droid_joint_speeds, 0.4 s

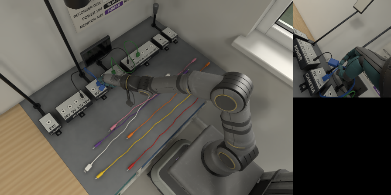R joints 8 27 19 108 -27 -27 5, 619 150 949, 56 18 -81, 70 43 58, 0, tips 15 30 91, 16 44 93, 6 38 52. Torso joints 494. Base. Camera 213 326 1655, 29 -34 -90, -69 -72 5

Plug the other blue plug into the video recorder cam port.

[0.18, 0.01, -0.04, -0.08, -0.76, -0.03, -0.08, 0.99, 0.000, 0.000, 0.000, 0.000, 0.000, 0.000, 0.000, 0.000, 0.000, 0.000, 0.000, 0.000, 0.000]
